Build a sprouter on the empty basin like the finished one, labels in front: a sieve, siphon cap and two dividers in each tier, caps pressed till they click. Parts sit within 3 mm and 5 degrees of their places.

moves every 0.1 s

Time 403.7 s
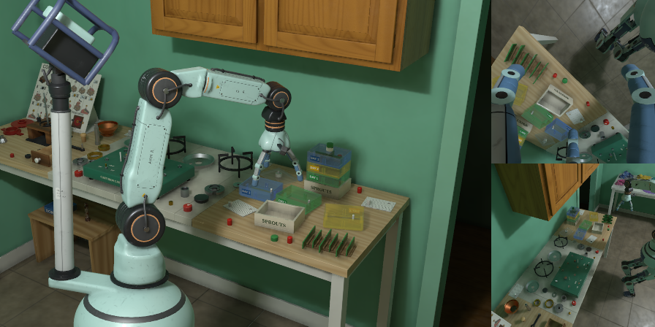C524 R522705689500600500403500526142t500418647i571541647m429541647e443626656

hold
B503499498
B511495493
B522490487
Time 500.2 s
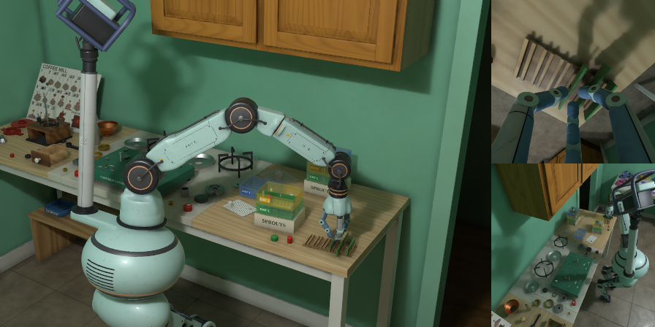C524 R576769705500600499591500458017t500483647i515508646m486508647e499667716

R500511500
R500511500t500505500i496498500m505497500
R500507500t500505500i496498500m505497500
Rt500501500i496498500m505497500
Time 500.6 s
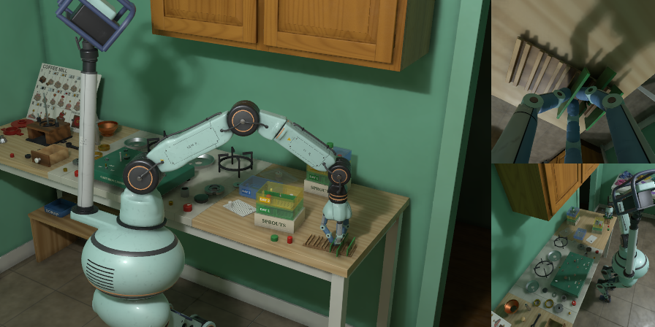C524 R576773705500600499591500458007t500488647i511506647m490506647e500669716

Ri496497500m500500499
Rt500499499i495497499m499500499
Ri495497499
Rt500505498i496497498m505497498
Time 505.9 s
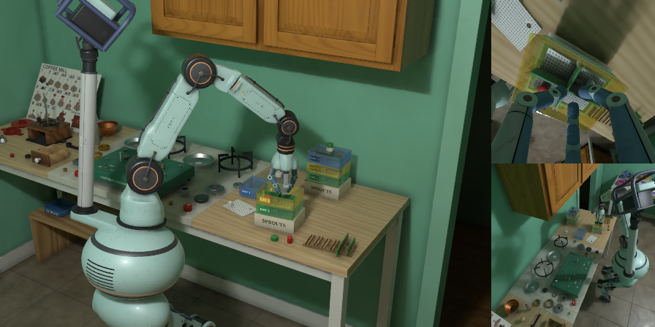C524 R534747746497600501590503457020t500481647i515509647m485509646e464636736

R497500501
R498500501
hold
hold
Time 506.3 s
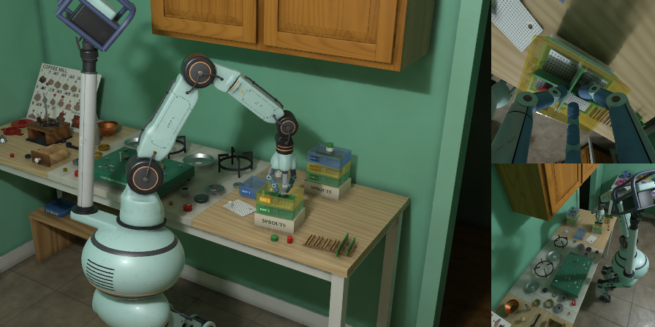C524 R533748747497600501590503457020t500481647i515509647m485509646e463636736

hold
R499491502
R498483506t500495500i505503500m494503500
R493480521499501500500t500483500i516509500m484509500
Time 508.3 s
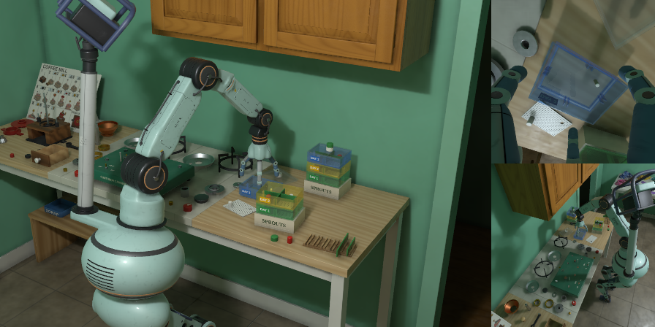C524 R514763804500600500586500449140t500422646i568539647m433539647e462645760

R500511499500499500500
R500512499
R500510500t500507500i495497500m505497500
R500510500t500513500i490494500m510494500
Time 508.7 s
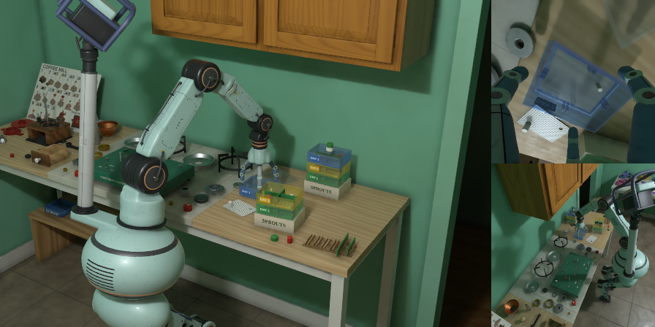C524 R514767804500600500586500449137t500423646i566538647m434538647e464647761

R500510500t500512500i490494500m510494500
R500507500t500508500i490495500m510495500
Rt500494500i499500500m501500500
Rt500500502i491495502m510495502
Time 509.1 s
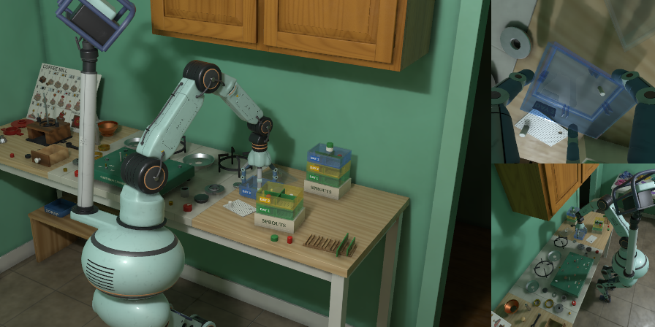C524 R514770804500600500586500449121t500430647i559534646m441534646e465649762

Rt500509503i482490502m518490502
Rt500516502i475487501m524487501
Rm524488501
R500499500
R500493500
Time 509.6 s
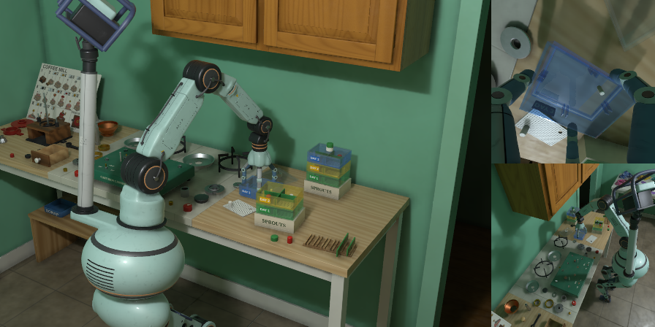C524 R514769804500600500586500449116t500433648i558531647m443531647e465648762

R500483500
R500469500m524489500
R500458500
R500452499
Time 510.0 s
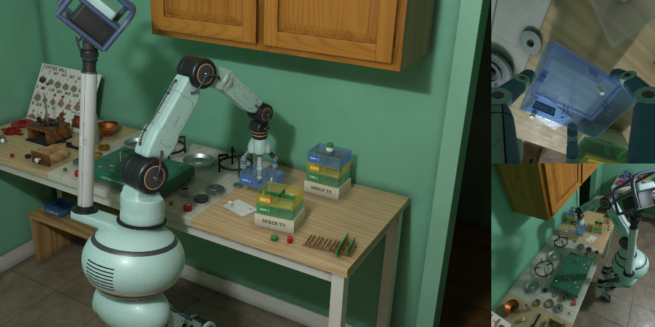C524 R514757804500600500586500449116t500433648i558531647m443531647e460643758

R501452495
R505451482500499500500
R509453466500498500500
R513458450499497500500
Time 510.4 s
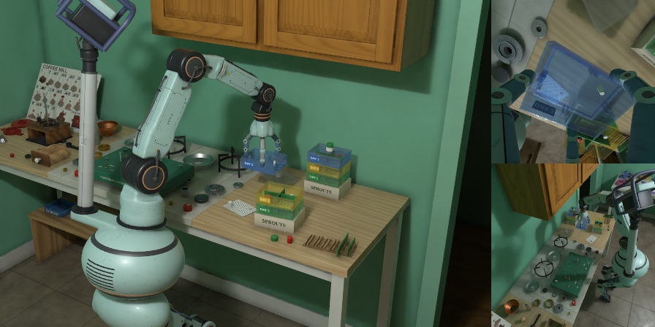C524 R517734793500600501587500451116t500433648i558531647m443531647e453635749

R516467441499497501500
R518480437499497501500
R518492436499496500500
R517498436499496500500
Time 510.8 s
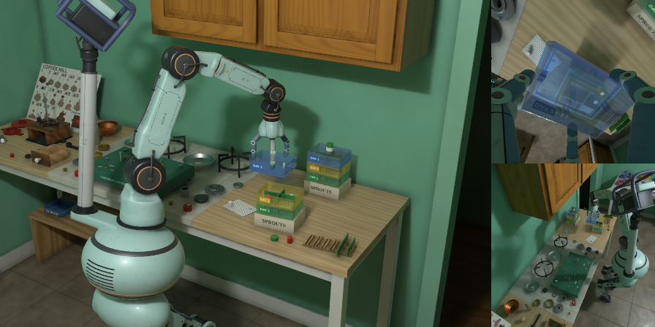C524 R525726766500600500590501456116t500433648i558531647m443531647e449630739

R516500440499497500500i475490500m525490500
R513501454499498500500
R509501470499498500500
R505501485
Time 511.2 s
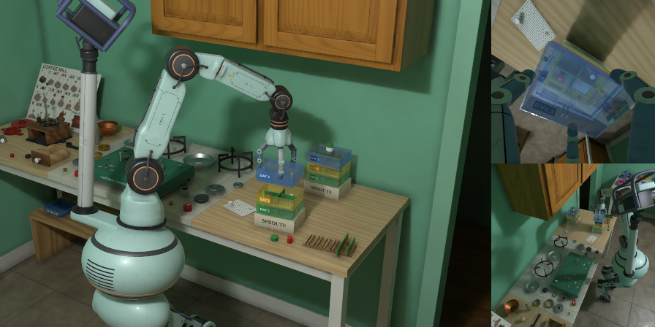C524 R529727749499600500591501459116t500433648i558532647m443532647e451630734

hold
hold
hold
R500509500500500499500
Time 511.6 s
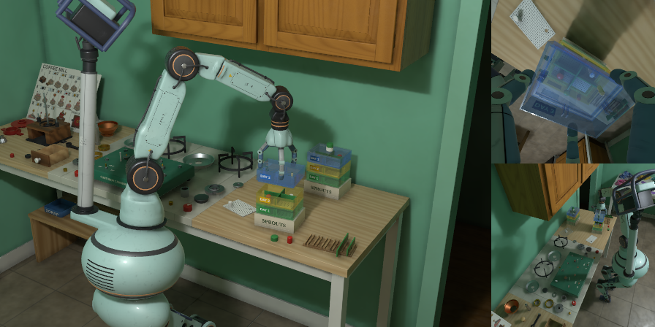C524 R530727748499600500591500459116t500433648i558532647m443532647e451630734

R501518499
R501522499
R500521500
R499515500
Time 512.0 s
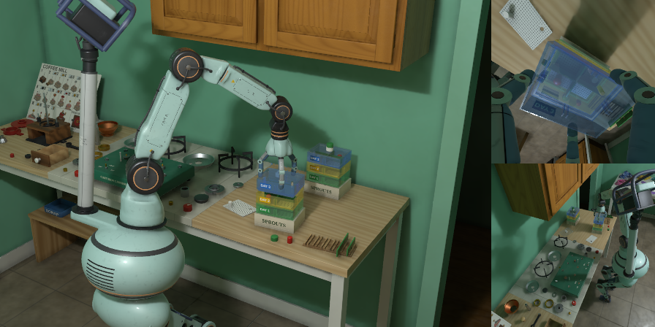C524 R530736748500600500591500459116t500433648i558532647m443532647e454631735

R500509500
R500506500
R500505500t500510501i481493501m519493501
R500504500t500503501i494498501m506498501
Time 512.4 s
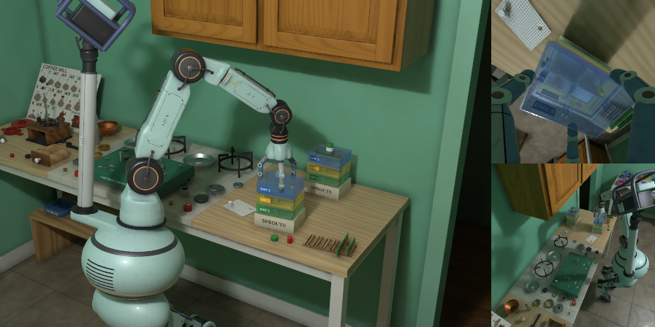C524 R530739748500600500591500459116t500433648i558532647m443532647e455632735

Rt500499500i501501500m499501500
Rt500497500i503502500m497501500
Rt500495500i504502500m496502500
Rt500491499i507505500m492505500
Rt500494499i505504500m494505500
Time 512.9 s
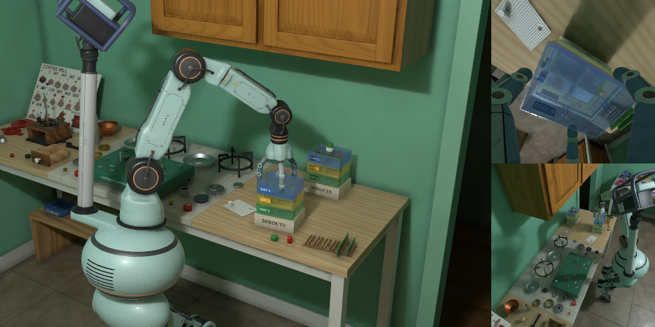C524 R530739748500600500591500459129t500427648i564535647m437535647e456632735

hold
Ri500501500
hold
hold
hold
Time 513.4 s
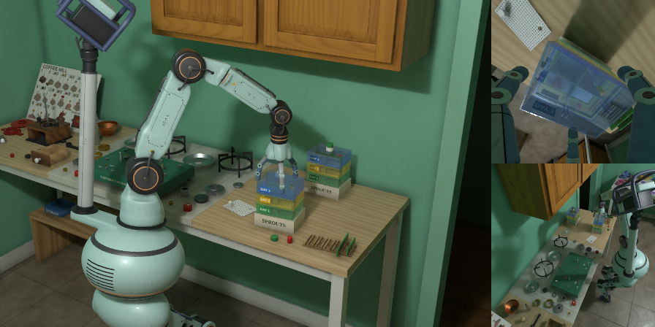C524 R530739748500600500591500459137t500423647i566538647m433538647e456632735

R500493500
R499484501
R494475504500499500500
R489471507500498500500t500506500i495498500m504498500
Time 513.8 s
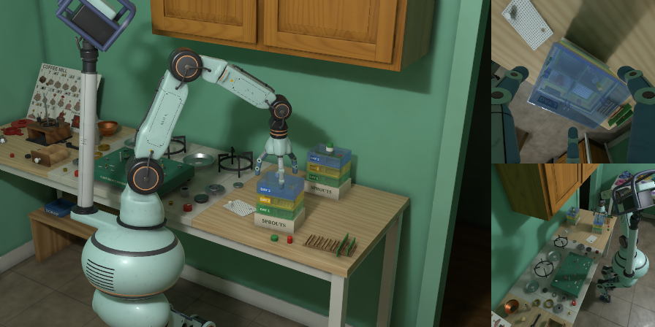C524 R529733749500600500592500460137t500423647i566538647m433538647e452630735

R484479511500497501500t500512500i490495500m509495500
R480490514500496501500i490495500m509495500
R479497515500496501500t500507499i491495499m509495499
R478499515500496501500t500504500i491494500m509495500
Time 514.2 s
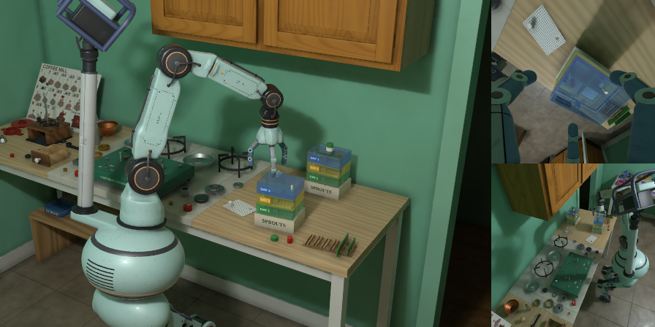C524 R521727754499600500594501465113t500436647i555532647m443532647e444628734

R478500515500496502500t500504500i490494500m509495500
R478501515500496502500t500506500i489494500m510494500
R478501514500496501500t500508500i490494500m510495500
R478503514500496501500t500508500i490494500m510495500
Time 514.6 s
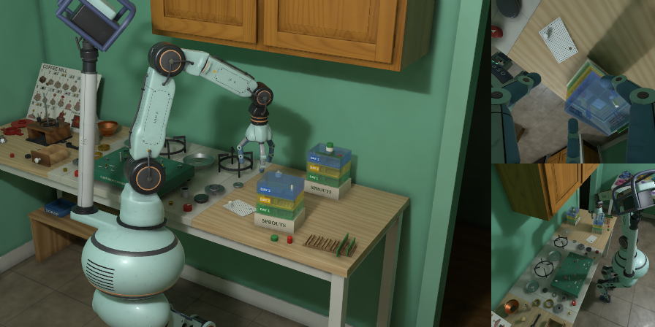C524 R512727760498600499595502470093t500441647i545526647m454527647e438626734

R478512515501495502500t500508500i490494500m510494500
R479524515501495502500t500508500i490494500m510494500
R479536515500496501500t500508500i490494500m511494500
R479544515500496501500t500511500i489494500m511494500
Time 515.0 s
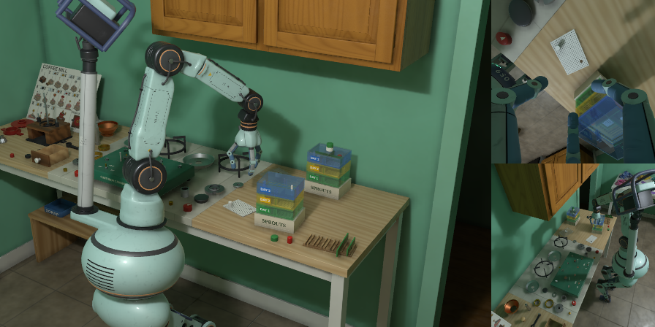C524 R501737767496600499597504477065t500453647i531518647m467519647e438626735

R479546515501496502500t500512500i489494500m511493500
R479547514501496501500t500512500i490494500m511493500
R479546514501496501500t500513500i495497500m505497500
R480543514501496501500t500513500i496498500m505497500
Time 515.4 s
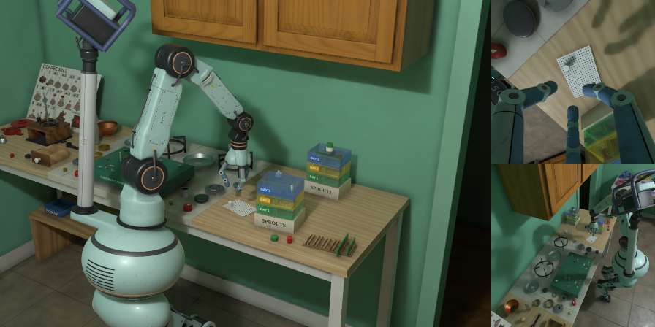C524 R492757774494600499598506483037t500468647i520512647m479512647e446630742

R485532510t500504499i498499499m503498499
R490521506500498500500t500504498i492495497m509495497
R495510503t500505500i499499500m501499500
Rt500506499i495497498m506497498
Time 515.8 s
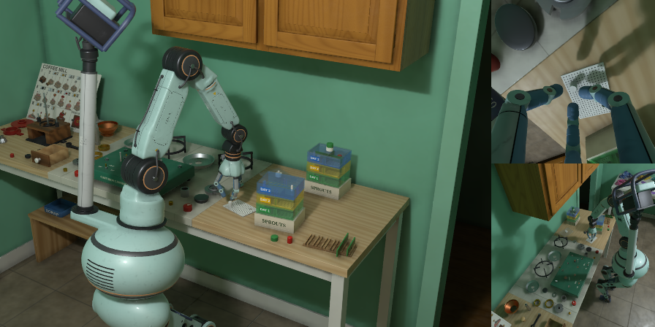C524 R487768777494600499599506487023t500476646i515509645m485509646e450634748

R500500500t500510496i489494494m512493494
Rt500501501i503502501m497502501
R500501500t500498502
R500506500501500501500
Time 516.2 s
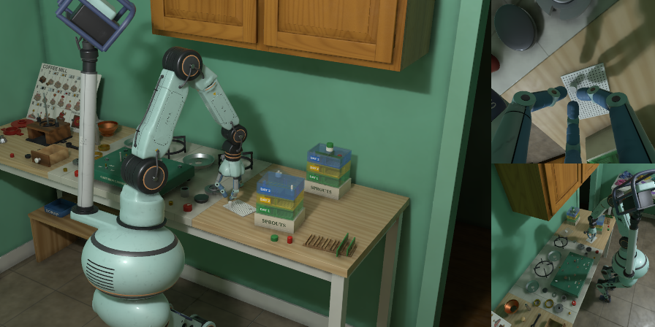C524 R487768777494600499599506487020t500480646i515509645m485508645e450634748

R500510499
R500510499
R500509500t500505500i496498500m504497500
R500509500m505497500
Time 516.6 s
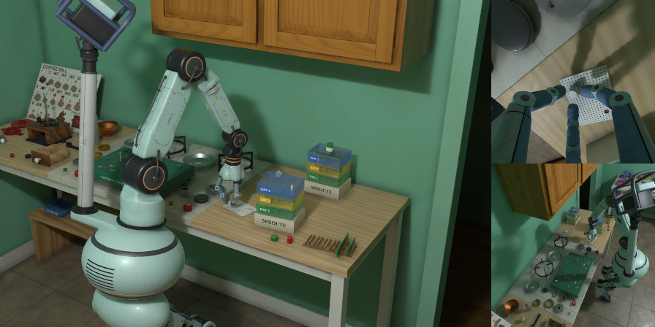C524 R487772777493600500599507487024t500480647i518510647m482510647e453636750

R500510500t500505500m505497500
Rt500505500i496497500m505497500
R500502500t500505500i496498500m505497500
Rt500505500i496498500m505497500
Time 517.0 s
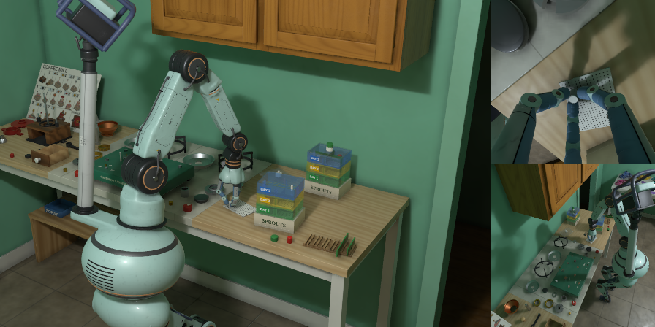C524 R487775777493600500599507487012t500487647i513508647m488507647e455637751

Rt500501499i499499499m502499499
Rt500506496i491495495m509495494
Rt500512493i484491490m516491489
R500499500t500516491i480488487m520489486
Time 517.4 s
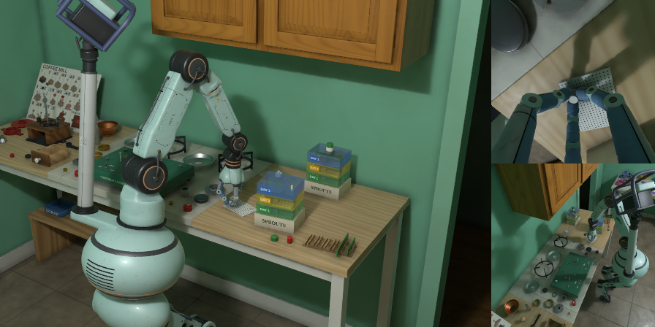C524 R487775777493600500599507487009t500488646i512507646m490506646e455637751

R500492500
R500484500
R500472500
R500461500
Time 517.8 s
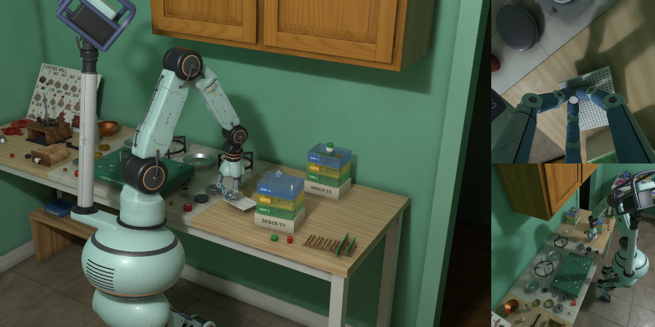C524 R487765777493600500599507487008t500489646i512507646m490505646e450634747

R500454500
R500454500
R500454500500500501500
R500454500
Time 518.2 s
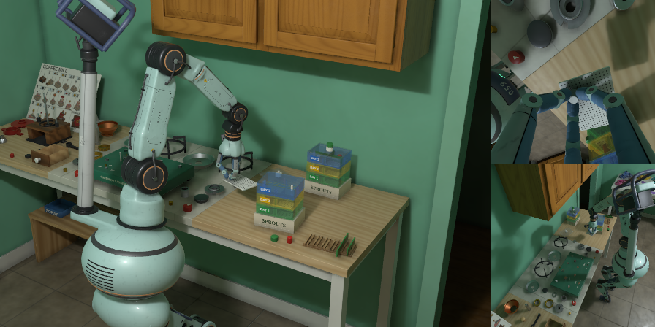C524 R487747777493600500599507487008t500489646i512507646m490505646e438627738

R501454499
R504454496499498500500
R515458487499495501500
R527465476499491501500
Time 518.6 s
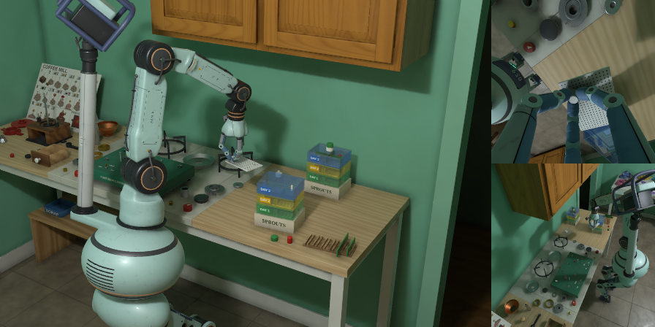C524 R491726773492600500599508492008t500489646i512507646m490505646e430624732

R538478467499488501500
R545490461499485502500
R549497459499484502500
R547502460499485501500
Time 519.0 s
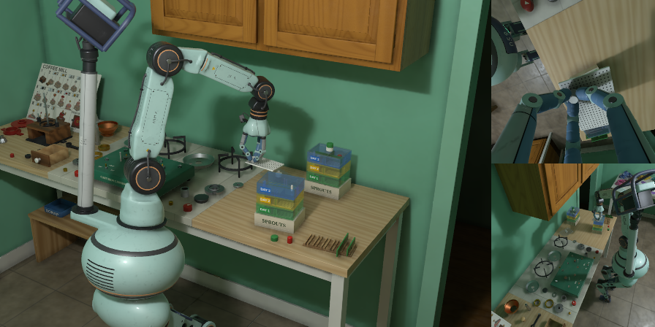C524 R511721756490599497598511514008t500489646i512507646m490505646e438626733

R541511465499487501500
R532519473499489500500
R519522484499493500500
R507518494
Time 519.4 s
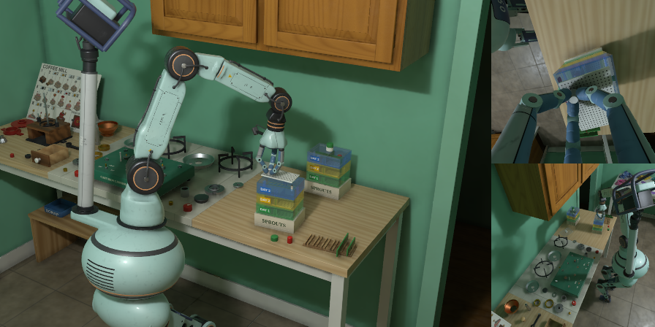C524 R522728746488599495596512527008t500489646i512507646m490505646e451630734

R502511499
hold
hold
hold
R499503500
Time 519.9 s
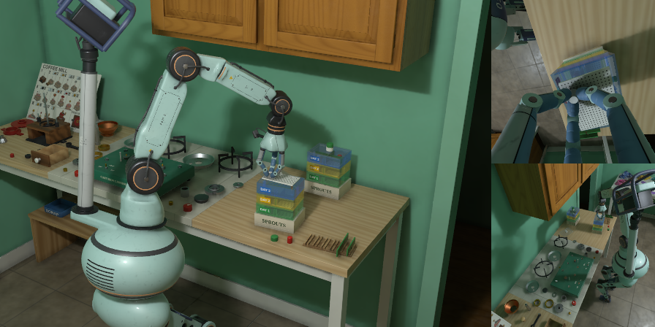C524 R523730746489599495596512527008t500489646i512507646m490505646e452630734

R499507499500501501500
R499508499
R500507500500500501500
R500505500
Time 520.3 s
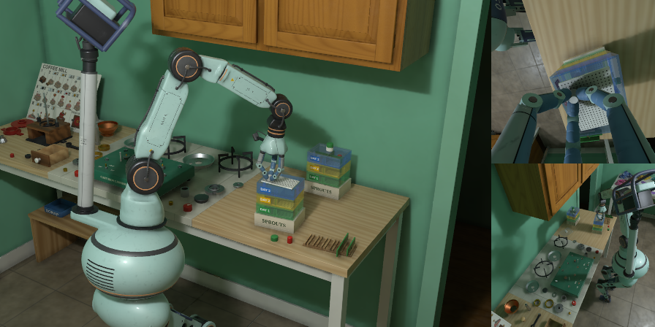C524 R522733745487599495596513526008t500489646i512507646m490505646e453631735

R500505500
R501504500
R502504501
R502505501
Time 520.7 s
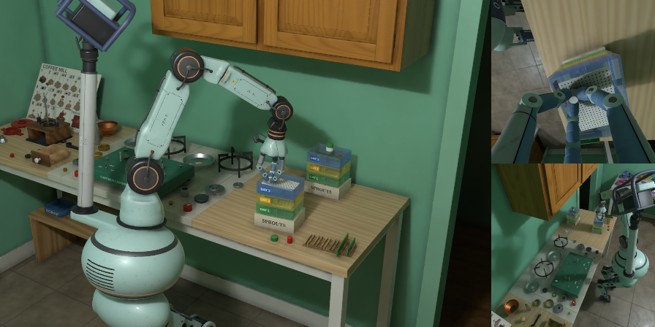C524 R523735745487599495596513526008t500489646i512507646m490505646e455632735

R500507500
R499509499501500498500
R499512499501500497500
R498512499501500496500
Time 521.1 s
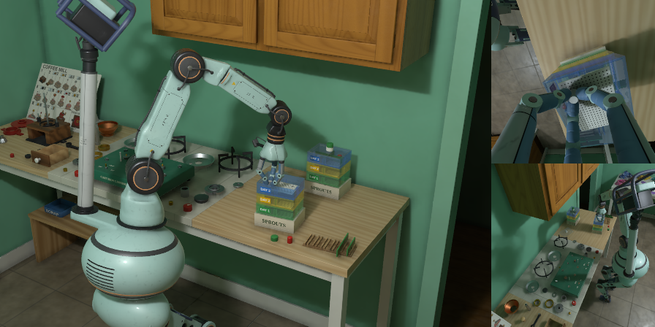C524 R522739745490599496596511526008t500489646i512506646m490505646e455632735

R499510500502500496500t500511495i485491491m514492492
R499505500t500504498i495497497m505497497
Rt500499500i501500500m499500500
Rt500497500i503502500m498502500
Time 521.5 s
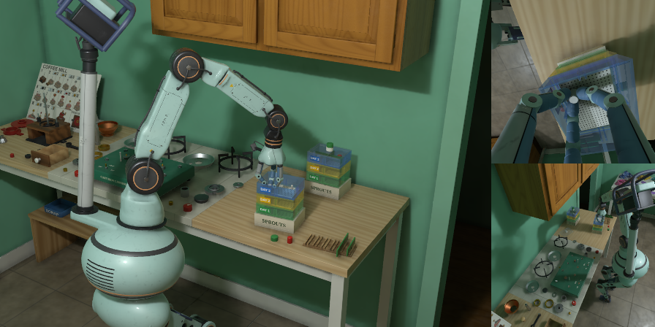C524 R522742745493600498596507527010t500487646i513507646m489506646e454631735

R501500500t500497500m497502500
hold
hold
Rt500499500m498501500
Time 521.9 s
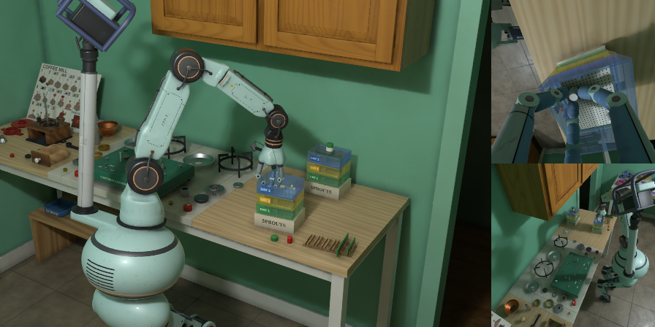C524 R522742745493600498596507527016t500485646i515508646m486508646e455631735

Rt500498500
hold
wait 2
R500493500i501501500
R500484500
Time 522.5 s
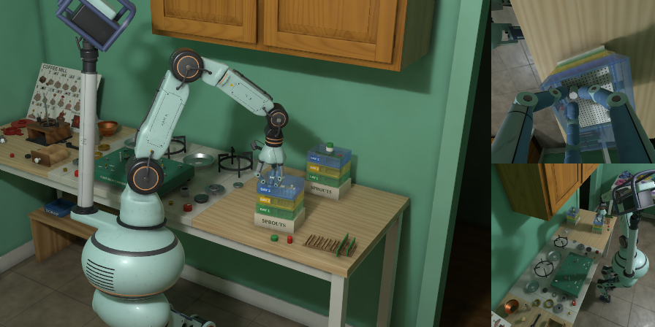C524 R522740745493600498596507527019t500483646i515509646m485509646e454631735

R499475500
R500471498500498500500
R506479489501489500500
R512489477501479499500t500494500i504502500m495503500
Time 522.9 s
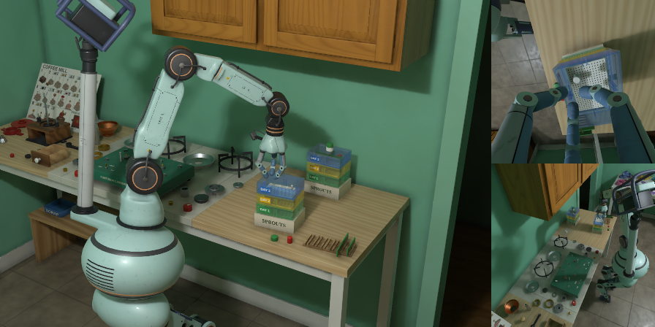C524 R524730742494600498592506538019t500482646i516509646m485509646e450629733

R518497466502469499500
R521501459502461498500
R523508455502458497500
R523517455502458497500
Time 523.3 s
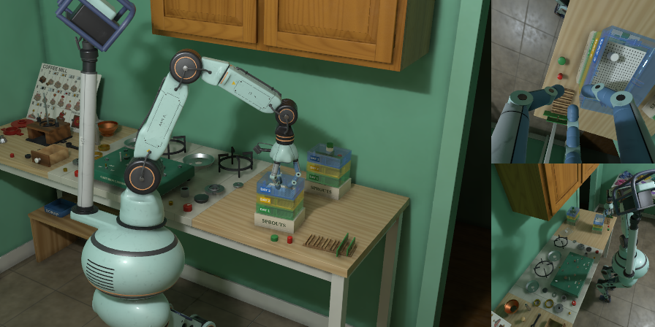C524 R533732724498600500557502582029t500477646i519511646m480511646e455631729

R519530463501465498500
R514541473500474498500
R508547484499485498500
R503547495499494499500
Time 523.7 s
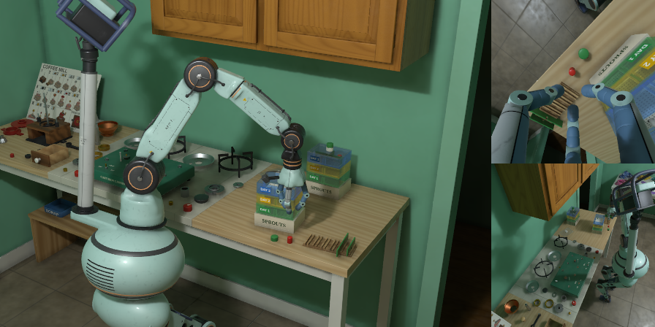C524 R539750714499600500527500596030t500477646i520511646m480511646e467636725

R500547500
R500544500
R500533500
R500521500
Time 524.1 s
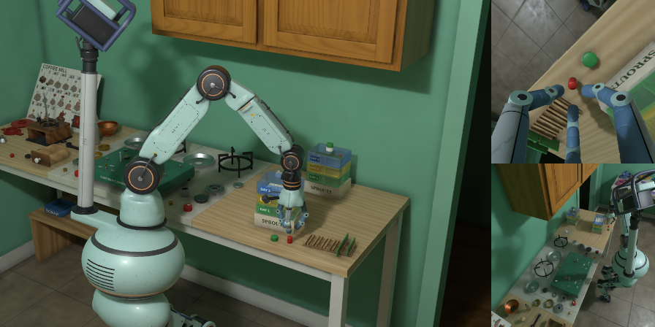C524 R539766714499600500526500597030t500477646i520511646m480511646e476643725

R499511500
hold
hold
hold
R501505500
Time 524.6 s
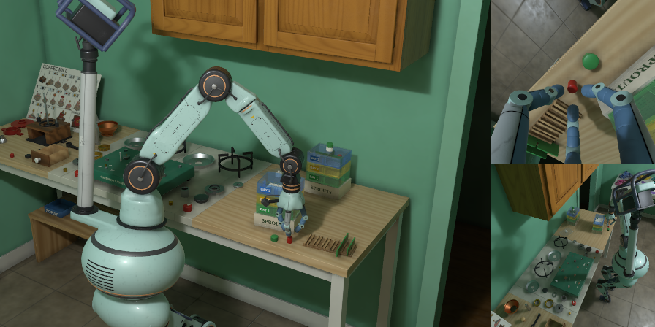C524 R539768714500600500526500596030t500477646i520511646m480511646e478644725

R501511500
R501512500
R500510500500501499500t500504500i497498500m504498500
R500510500
